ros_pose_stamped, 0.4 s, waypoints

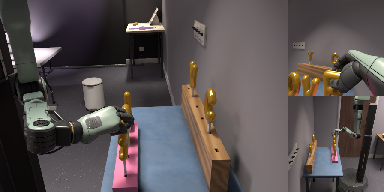R 398 3 248, 18 75 -63, 81 25 53, 24, tips 19 33 148, 31 77 150, 8 77 149, -14 51 67. Base. Camera 701 -693 670, -27 88 -39, 96 28 -4
pose: {position: {x: 0.3980, y: 0.0026, z: 0.2483}, orientation: {x: -0.454, y: -0.781, z: -0.410, w: 0.124}}
gripper: {position: 0.0245}
thumb: {thumb_x: 0.0193, thumb_y: 0.0330, thumb_z: 0.1481}
index: {index_x: 0.0306, index_y: 0.0766, index_z: 0.1501}
middle: {middle_x: 0.0083, middle_y: 0.0766, middle_z: 0.1494}
ring: {ring_x: -0.0135, ring_y: 0.0515, ring_z: 0.0670}
base: {forward: 0.0000, left: 0.0000, turn_left: 0.000}

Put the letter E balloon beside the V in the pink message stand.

pose: {position: {x: 0.3989, y: 0.0034, z: 0.2453}, orientation: {x: -0.454, y: -0.780, z: -0.408, w: 0.140}}
gripper: {position: 0.0099}
thumb: {thumb_x: 0.0233, thumb_y: 0.0570, thumb_z: 0.1411}
index: {index_x: 0.0287, index_y: 0.0633, index_z: 0.1463}
middle: {middle_x: 0.0075, middle_y: 0.0662, middle_z: 0.1449}
ring: {ring_x: -0.0135, ring_y: 0.0511, ring_z: 0.0677}
base: {forward: 0.0001, left: 0.0000, turn_left: 0.000}
